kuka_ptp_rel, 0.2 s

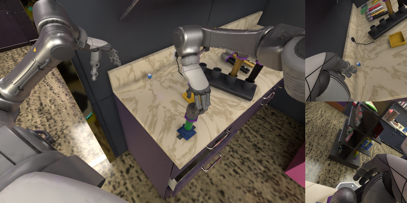R joints 105 3 -104 46 -54 110 5, 541 110 219, 0 0 -100, -63 -78 0, 66, tips 12 11 134, 25 94 136, 6 93 135, -11 94 131. L joints 0 66 27 143 69 -98 38, 443 452 298, 0 0 -100, -100 0 0, 104, tips 9 10 133, 25 -112 135, 6 -113 135, -11 -113 131. Torso joints 842. Base. Camera 124 46 640, 58 36 -73, 52 -85 0

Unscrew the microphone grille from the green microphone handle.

R: PTP_REL {A1 -3.27, A2 1.25, A3 1.32, A4 -2.21, A5 5.24, A6 -1.17, A7 12.53}
R: GRIP(67.1)
